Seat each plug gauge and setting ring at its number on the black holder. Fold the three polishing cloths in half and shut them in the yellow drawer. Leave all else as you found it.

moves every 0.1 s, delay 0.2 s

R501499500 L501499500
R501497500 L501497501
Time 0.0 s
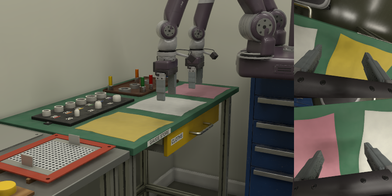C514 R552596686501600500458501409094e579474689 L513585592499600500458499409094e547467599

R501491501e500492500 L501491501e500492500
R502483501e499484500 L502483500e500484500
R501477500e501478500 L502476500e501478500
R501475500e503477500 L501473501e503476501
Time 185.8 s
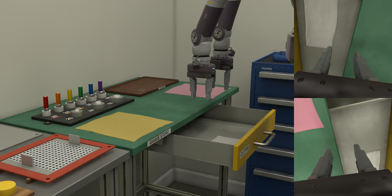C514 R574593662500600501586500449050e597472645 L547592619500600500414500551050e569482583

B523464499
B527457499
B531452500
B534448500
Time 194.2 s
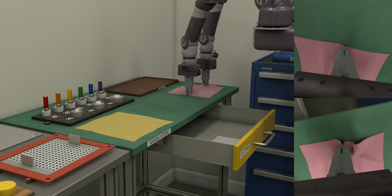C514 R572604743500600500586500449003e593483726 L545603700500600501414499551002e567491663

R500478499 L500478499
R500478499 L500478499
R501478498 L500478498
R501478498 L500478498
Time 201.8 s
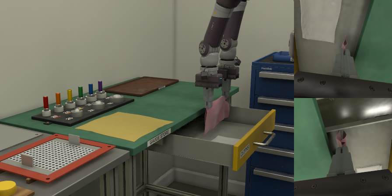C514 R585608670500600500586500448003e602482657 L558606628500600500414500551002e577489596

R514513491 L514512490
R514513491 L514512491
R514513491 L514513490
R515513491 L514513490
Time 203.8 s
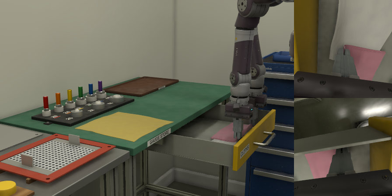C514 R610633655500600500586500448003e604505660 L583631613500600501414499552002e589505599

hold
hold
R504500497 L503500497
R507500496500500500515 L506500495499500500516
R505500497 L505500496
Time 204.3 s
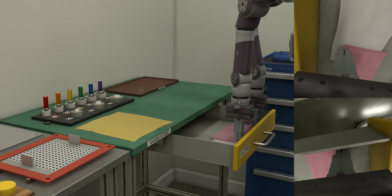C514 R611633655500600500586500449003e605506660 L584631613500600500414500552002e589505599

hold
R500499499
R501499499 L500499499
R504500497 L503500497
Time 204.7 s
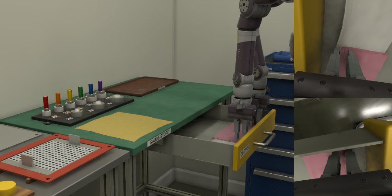C514 R612633654500600500586500448018e605506660 L585631612500600499414500552018e590506599

R506500495 L507500495
R507497495 L508497495
R507493495 L506493496
R504487497 L503488497
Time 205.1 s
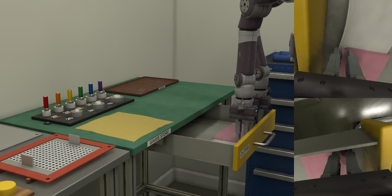C514 R614633653500600500586500448018e605506661 L587631610500600500414500552018e591505599

R501482498 L501482498
R500477499 L500477498
R500477498 L500477498
R501485498 L501486499e501487496
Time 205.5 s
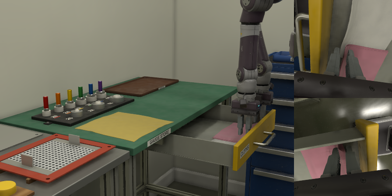C514 R615626653500600500586500448018e605499661 L588624610500600500414500552018e592498599

L501495499
hold
hold
R499496500 L500496500
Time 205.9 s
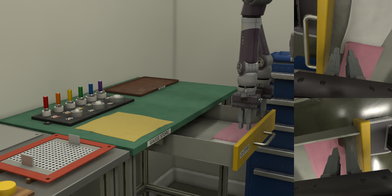C514 R615622652500600500586500448018e605496661 L588620610500600500414500552018e592494598

R499492500 L499492500
R499486499 L499486499
R499480499 L498481499
R497474500 L496475500
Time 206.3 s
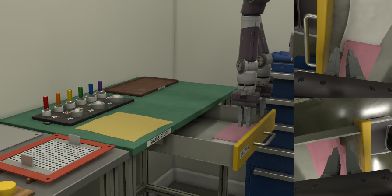C514 R615618653500600500586500448018e606492660 L587616610500600500414500552018e592491598

R496470500 L494471501
R490468500 L488470501501501500500
R483469500500501499503 L481472501500501500503
R474476500 L473479500
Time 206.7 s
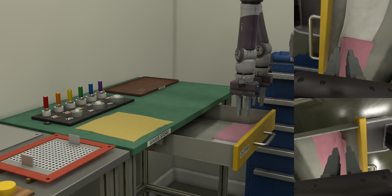C514 R612606653500600500586500449018e606479658 L584605611500600500415499552018e591480595

R468483500500501500506 L467486500500500499508
R463489500 L464492499
R464494499500500500505 L465495499500501500505
R469496498 L471496499
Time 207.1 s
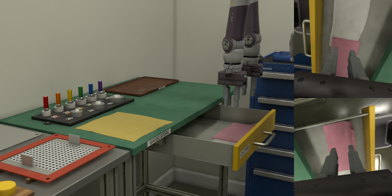C514 R599598654500600500585500447027e603471651 L570598611501600500415501552026e582475591

R475497499 L476496500
R478497500501500500505 L479497499500500501505
R474497499 L474497500
R468496498500501501505 L468496500500500500505
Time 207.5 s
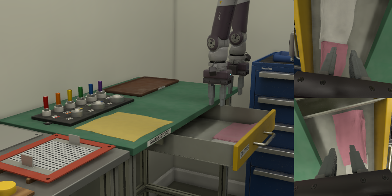C514 R587597654501600500585500447037e599471646 L558597611501600500415500553036e575476588

R463496498 L465496499500501500500
R463496499500500500505 L464496499501501501506
R464495499 L464496500
R463495499500500501504 L465495500500500500503
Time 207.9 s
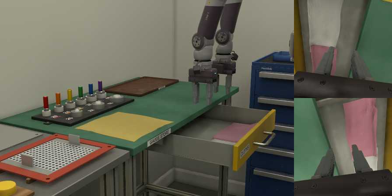C514 R569596654501600501585500447047e596474642 L541595611500600501416500554047e567478584

R465496499500501501500 L467495500
R469497499 L469496500
R473497499 L473496500
R477497499 L478497499500501501500
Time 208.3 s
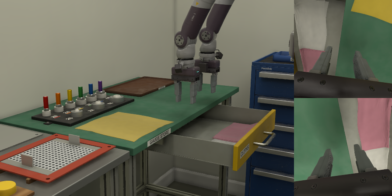C514 R554595654501600501584500446051e592479639 L526594611501600500416501554050e560483581

R484497499 L484498499
R490497500 L490498500
R496498500 L496498500
hold
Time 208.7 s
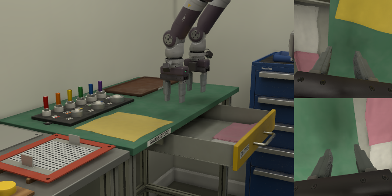C514 R547594654501600501584500446051e591484637 L520593611501600500416500555050e557486580

R501500500
hold
hold
hold
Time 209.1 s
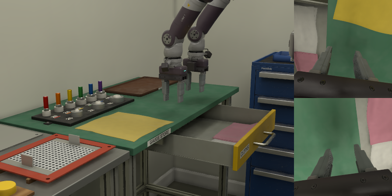C514 R547594654500600501584500446051e590484637 L520593611500600500416500554050e557486580

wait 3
R501499500 B500501500
L501499500 B503507500
B506518500
B510529500
B513539500
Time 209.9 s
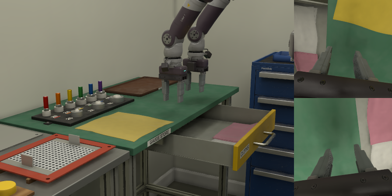C514 R545594653500600500584500446051e588484635 L518593610500600500416500554050e554486577

B516548500
B519554500
B520558500
B521560500
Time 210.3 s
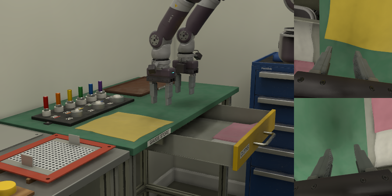C514 R528594638500600501584500446051e571484622 L500593596500600500416500554050e538486564

B521561500
B520559500
B518554500
B516549501
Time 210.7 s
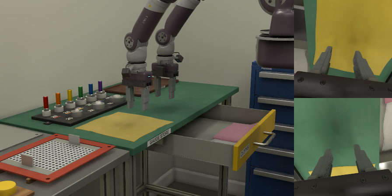C514 R506594620500600501584500446051e550484604 L479593578500600500416500554050e517486546

B514541501
B511532500
B507521500
B504510500
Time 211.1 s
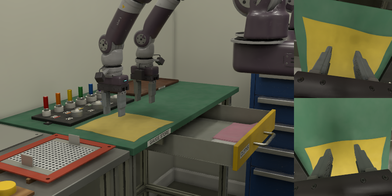C514 R492594608500600501584500446051e535484591 L465593566500600501416500554050e502486534

hold
hold
hold
hold
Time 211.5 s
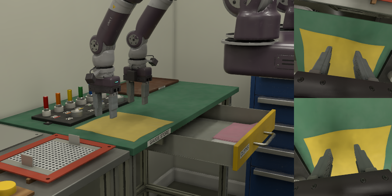C514 R489594606500600501584500446051e533484590 L462593564500600500416500554050e499486532

hold
hold
hold
hold
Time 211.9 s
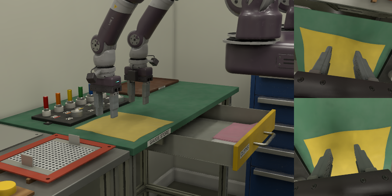C514 R489594606500600501584500446051e532484590 L462593563500600500416500554050e499486532

R502503500 L501503500
R503509499500501500500 L501509500
R504513499 L501513501500501500500
R504515500500501500500 L501515502
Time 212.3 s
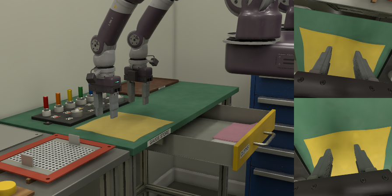C514 R489596606500600501584500446051e532486590 L462594564500600500416500554050e499488532

R505516500 L500516502500501500500
R504515500500502501500 L500516501500501501500
R504513500 L501513501500501501500
R503510499 L501510501
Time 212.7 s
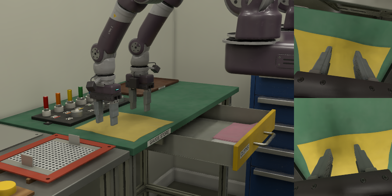C514 R491603606501600500583500445051e532491590 L461601565501600500417501556050e499495533

R502505499 L501505500
hold
hold
hold
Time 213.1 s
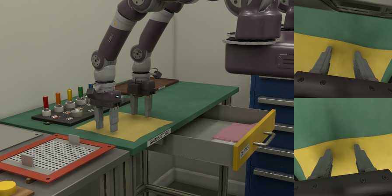C514 R492606606500600500583500444051e532493591 L461605565500600500417500556050e499498533

R501501500 L501501498
R501504500 L499504497
R501505500 L499506497
R501504500 L500504498
R502503500 L501502498
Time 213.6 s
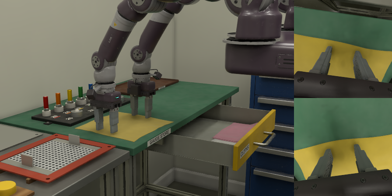C514 R492608606500600500583500444051e532495591 L461607564500600500417500556050e498500533

hold
R501503499
hold
R502502500
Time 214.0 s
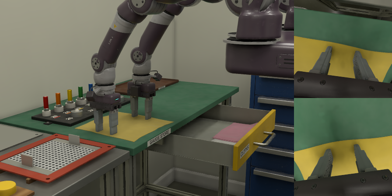C514 R492609606500600500583500444051e532496591 L461607564499600500417499556050e498500533

hold
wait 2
R501502499500500500500
hold
L501502499500500500500
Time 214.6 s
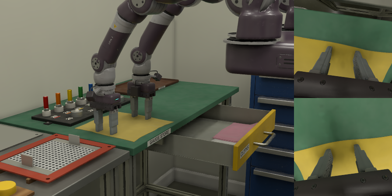C514 R492609606500600500582500443050e532496591 L461607564499600500417499556050e498500533

hold
R502501499500500500494 L501502499500500499494
hold
R501502500 L501502498
hold
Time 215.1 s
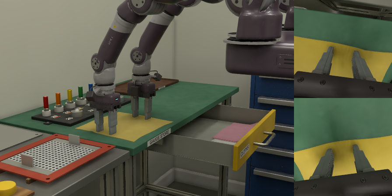C514 R492609606501600500582499443045e532496591 L461607564500600500417499556044e498500533

R500502500500500501494 L501502498500500500494
R500501500
hold
R500502500500500500500
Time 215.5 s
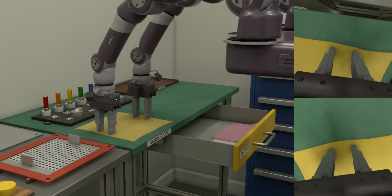C514 R492609606500600500582500443040e532496591 L461607564499600501417499556039e498500533

R500502500500500500493 L501503499499500500494
R500501500
L502502499
hold
R501502500500500501494 L501502498500501499494
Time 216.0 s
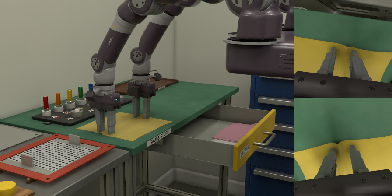C514 R492609606501600500582499443033e532496591 L461607564499600500417499556034e498500533

hold
R501502500500500500500 L502502498500500500500
hold
R501501500500500500494 L502502499500500500494
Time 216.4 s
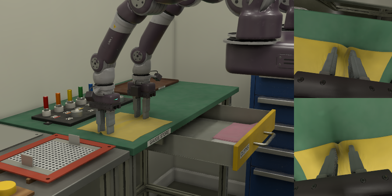C514 R492609606500600500582500443028e532496591 L461607564500600500418499557028e498500533

hold
R501502500
hold
R501502500500500500494 L502502499499500499493
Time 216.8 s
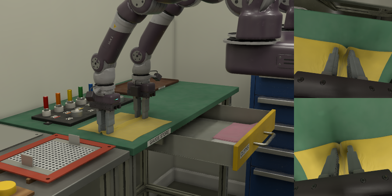C514 R492609606501600500582499443023e532496591 L461607564499600501418499557023e498500533

hold
L501502499500500500500
hold
R501501499500500500493 L501503499500500500494
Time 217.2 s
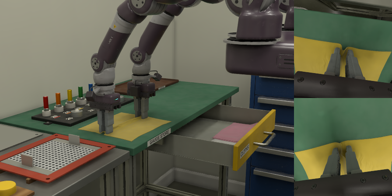C514 R492609606501600500582499443018e532496591 L461607564499600500418499557017e498500533

hold
R501502500 L502502498
hold
R501502500500500501496 L502502499500500499496
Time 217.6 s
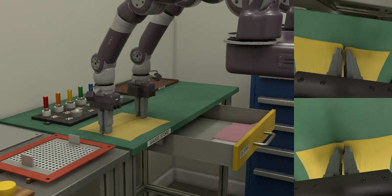C514 R492609606501600500582499443011e532496591 L461607564499600500418499557011e498500533

hold
R502502499500500500500
hold
R501502500500500500495
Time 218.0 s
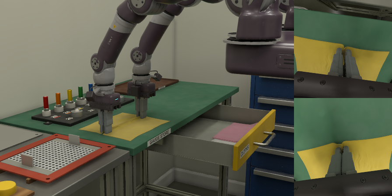C514 R492609606500600500582500443006e532496591 L461607564500600501417500556009e498500533

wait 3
L501503499
hold
R501501500
R501502500 L502502498
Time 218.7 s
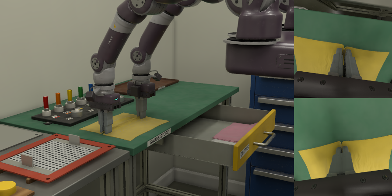C514 R492609606500600500582500443003e532496591 L461607564500600501417500556009e498500533

hold
hold
hold
hold
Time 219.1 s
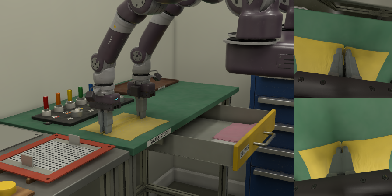C514 R492609606500600500582500443003e532496591 L461607564500600501417499556009e498500533

hold
R501501500 L501503499
hold
R501502500
L502502498
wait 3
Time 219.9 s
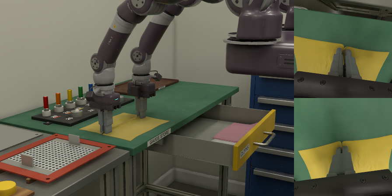C514 R492609606500600500582500443003e532496591 L461607564500600501417499556009e498500533

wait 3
L501503499
hold
hold
L501502498
hold
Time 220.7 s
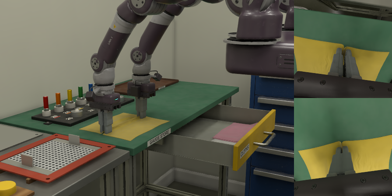C514 R492609606500600500582500443003e532496591 L461607564500600501417500556009e498500533

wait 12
L502503499
hold
L501502498
hold
hold
hold
hold
hold
hold
hold
hold
hold
hold
hold
R501501500
R501500500 L502500499
hold
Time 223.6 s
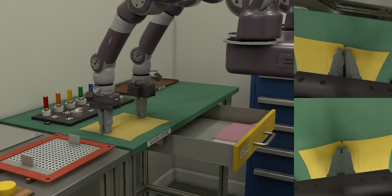C514 R492609606500600500582500443003e532496591 L461607564500600501417500556009e498500533

hold
hold
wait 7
L501500498500500500505
hold
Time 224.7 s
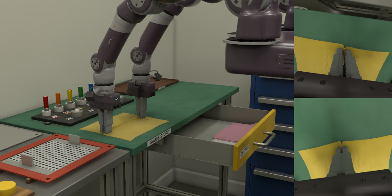C514 R492609606500600500582500443003e532496591 L461607564500600501417500556008e498500533

L501500499
L501500499499500500497
L501500499499500500493
hold
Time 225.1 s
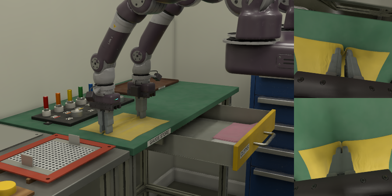C514 R492609606500600500582500443003e532496591 L461607564500600500417500556013e498500533

L501500499500500500505
L501500499500500500495
L501500500500500501494
L501500500500500500495
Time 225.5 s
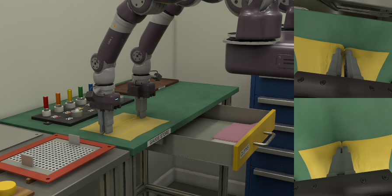C514 R492609606500600500582500443003e532496591 L461607564500600500417500556005e498500533

hold
hold
hold
hold
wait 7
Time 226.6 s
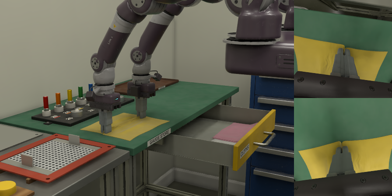C514 R492609606500600500582500443003e532496591 L461607564500600500417500556003e498500533

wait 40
R501497500 L501498499
R501494500 L501495499
R502489500 L501489499
R502484499 L501484499
R501480499 L501481499
R501479499 L501479499
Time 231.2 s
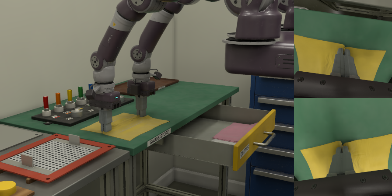C514 R492604606500600500582500443003e532491591 L461603564500600500417500556003e498496533

R501479500 L501478499
R502479500 L501478499
R502478500 L501478500
R501478499 L501479500
